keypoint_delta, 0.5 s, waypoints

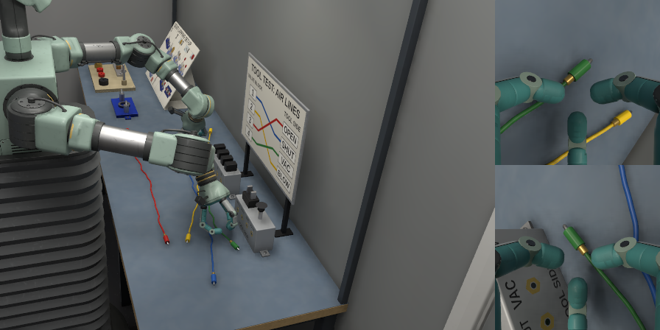R 26 931 1168, 44 77 -46, -53 64 55, 27, tips 0 -21 132, 18 11 132, -19 11 132. L -147 931 1760, -22 77 60, -27 -64 72, 26, tips 0 21 133, 18 -10 133, -18 -11 133. Base. Camera 974, 5 52 86, 100 -9 0

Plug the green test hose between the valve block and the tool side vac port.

R515523487500503505505497500t500500500i500500500m500500500 L488524517505497506505503498t500501500i500500500m500500499 B500500500
